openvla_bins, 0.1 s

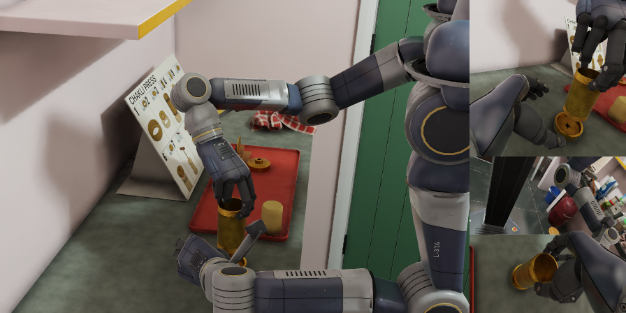R -5 97 1087, -2 90 44, 65 35 -68, 50, tips 15 14 124, 24 79 126, 7 78 126, -10 43 56, -22 42 51. L -38 192 1060, 24 23 94, 84 44 -33, 85, tips 15 3 124, 21 -97 126, 4 -97 125, -13 -97 122, -28 -98 106. Base. Camera 1511, 3 -90 -44

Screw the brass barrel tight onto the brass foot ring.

128 133 129 128 122 125 94 128 128 128 128 128 128 128 128 128 128 128 128 128 128 128 128 128 128 128 128 128 226 128 128 128 128 128 128 128 128 128 128 128 128 128 128 128 128 128 128
